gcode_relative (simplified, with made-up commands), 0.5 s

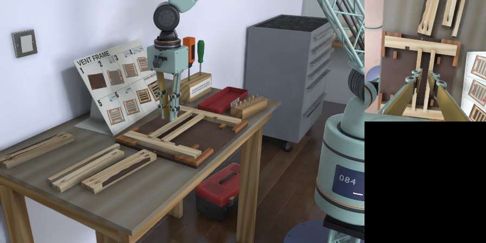R 418 -603 100, 0 0 -100, -1 -100 0, 23. Camera 1458 133 627, -77 -50 -40, -54 84 -1

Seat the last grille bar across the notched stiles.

G91 G1 X110.9 Y-44.9 Z8.2 A0.2 B-0.1 C-1.0 S22.7
